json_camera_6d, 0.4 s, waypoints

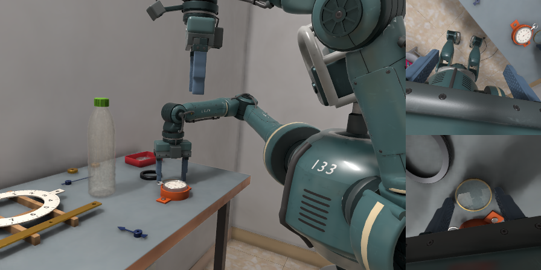R -100 137 926, -6 98 19, 94 -1 35, 69. L -14 -95 573, -6 98 19, -9 -19 98, 110. Base. Camera 330, 6 -98 -18
{"right": {"position": [-0.100, 0.137, 0.926], "rotation": [-0.347, -0.201, 0.916, 0.936, -0.015, 0.351], "gripper": 0.069}, "left": {"position": [-0.014, -0.095, 0.573], "rotation": [-0.994, -0.041, -0.103, -0.093, -0.190, 0.977], "gripper": 0.110}, "base": [0.000, 0.000, 0.000]}

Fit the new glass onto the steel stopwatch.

{"right": {"position": [-0.101, 0.145, 0.928], "rotation": [-0.349, -0.200, 0.915, 0.935, -0.014, 0.354], "gripper": 0.069}, "left": {"position": [-0.014, -0.095, 0.572], "rotation": [-0.994, -0.041, -0.103, -0.093, -0.190, 0.977], "gripper": 0.110}, "base": [0.000, 0.000, 0.000]}
